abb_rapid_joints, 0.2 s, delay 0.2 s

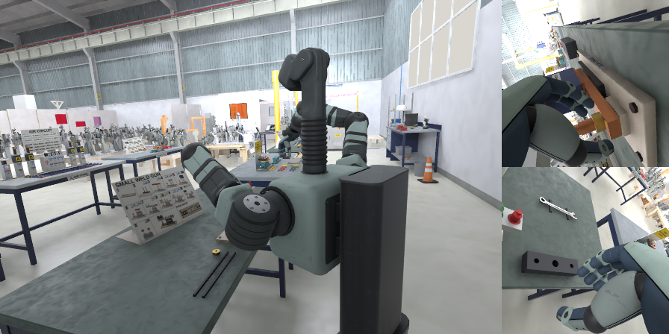R joints 160 53 42 89 74 -13 -51, 508 -408 315, 1 -1 -100, 98 -20 1, 40, tips 12 13 104, 18 66 105, 4 66 105, -10 67 102. L joints 117 -2 50 121 36 59 -69, 473 -52 66, 78 17 -61, -27 96 -8, 41, tips 12 -13 104, 20 -66 105, 5 -66 105, -8 -34 55. Torso joints 719. Base. Camera -340 565 518, 74 -65 -19, -67 -74 -6
T_ROB_R: MoveAbsJ [160.2,52.7,41.9,88.6,73.8,-13.4,-50.9], vmax, fine, tool0;
T_ROB_R: g_MoveTo 40.3;
T_ROB_R: Set_thumb [12.5,13.2,104.2];
T_ROB_R: Set_index [17.7,66.0,105.2];
T_ROB_R: Set_middle [3.7,66.2,105.4];
T_ROB_R: Set_ring [-10.2,66.6,101.8];
T_ROB_L: MoveAbsJ [116.9,-2.3,50.2,121.4,35.9,59.3,-69.1], vmax, fine, tool0;
T_ROB_L: g_MoveTo 40.6;
T_ROB_L: Set_thumb [12.3,-13.1,104.0];
T_ROB_L: Set_index [19.9,-66.5,105.3];
T_ROB_L: Set_middle [5.2,-66.0,105.4];
T_ROB_L: Set_ring [-8.1,-33.8,54.9];
Set_torso [719.1];
Set_base [0.0,0.0,0.0];

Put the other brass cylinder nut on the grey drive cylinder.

T_ROB_R: g_MoveTo 40.7;
T_ROB_R: Set_thumb [12.5,13.9,104.0];
T_ROB_R: Set_index [17.3,66.4,105.3];
T_ROB_R: Set_middle [3.7,66.0,105.4];
T_ROB_R: Set_ring [-10.2,66.5,101.7];
T_ROB_L: MoveAbsJ [117.1,5.7,54.5,126.2,40.2,48.2,-60.0], vmax, fine, tool0;
T_ROB_L: g_MoveTo 40.8;
T_ROB_L: Set_thumb [12.4,-12.8,104.0];
T_ROB_L: Set_index [19.9,-66.5,105.2];
T_ROB_L: Set_middle [5.6,-65.7,105.3];
T_ROB_L: Set_ring [-8.1,-33.8,55.0];
Set_base [0.0,-0.2,0.0];
